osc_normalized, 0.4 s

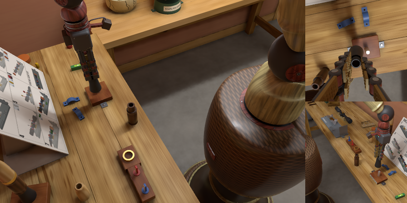R 521 -304 1021, -1 0 -100, 0 -100 0, 19. Camera 521 362 1632, -19 -60 -77, -95 32 -1

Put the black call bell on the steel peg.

[-0.041, -0.214, -0.081, 0.000, 0.000, 0.000, 0.82]
